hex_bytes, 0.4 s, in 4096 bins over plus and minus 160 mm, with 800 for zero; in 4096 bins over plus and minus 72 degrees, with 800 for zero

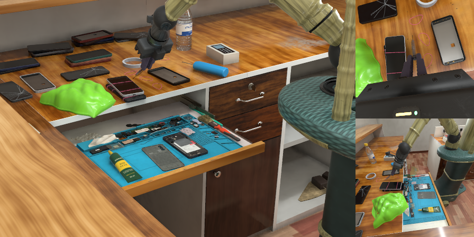R -98 675 1855, -29 85 44, 83 -1 56, 11. Camera 869, 0 42 91, 100 -1 0

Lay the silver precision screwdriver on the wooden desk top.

5EC7F79057FF6AB7FEEB8
